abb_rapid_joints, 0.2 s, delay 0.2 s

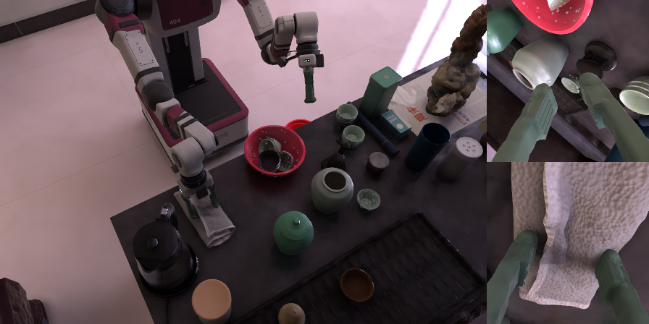R joints 56 9 49 10 -87 10, 636 -232 32, 27 0 -96, 0 100 0, 55. L joints 35 9 123 21 -108 72, 547 182 186, 67 -28 -68, -46 56 -69, 24. Torso joints 370. Camera 1111 -378 1021, -47 28 -84, 50 86 0
T_ROB_R: MoveAbsJ [56.1,8.9,48.5,10.0,-87.0,9.8], vmax, fine, tool0;
T_ROB_R: g_MoveTo 55.4;
T_ROB_L: MoveAbsJ [35.3,9.2,122.7,21.4,-107.8,72.4], vmax, fine, tool0;
T_ROB_L: g_MoveTo 23.7;
Set_torso [369.6];

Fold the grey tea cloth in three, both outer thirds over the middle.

T_ROB_R: MoveAbsJ [51.8,9.5,63.9,11.6,-104.7,10.5], vmax, fine, tool0;
